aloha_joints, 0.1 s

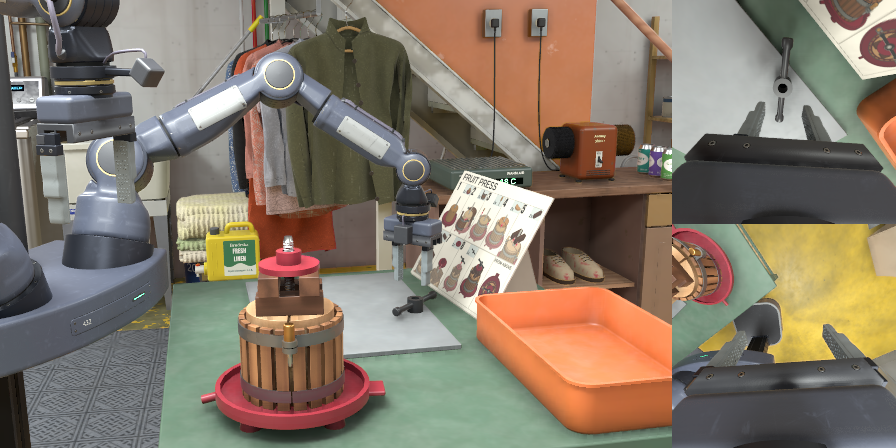R joints -40 3 -43 99 -19 78 1, 381 -300 1154, 0 0 -100, 0 -100 0, 110. L joints 25 54 -1 62 -20 57 56, 561 451 869, 0 0 -100, 95 -31 0, 53. Torso joints 568. Base. Camera 930 -1017 1314, -33 92 -22, 94 34 -2
[0.439, 0.948, -0.025, 1.075, -0.355, 0.992, 0.982, 0.48, -0.706, 0.048, -0.749, 1.731, -0.323, 1.370, 0.021, 1.00, 0.568, 0.000, 0.000, 0.000]

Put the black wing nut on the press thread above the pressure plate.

[0.478, 1.000, -0.021, 1.004, -0.350, 1.000, 0.926, 0.48, -0.706, 0.048, -0.749, 1.730, -0.324, 1.371, 0.022, 1.00, 0.568, 0.000, 0.000, 0.000]
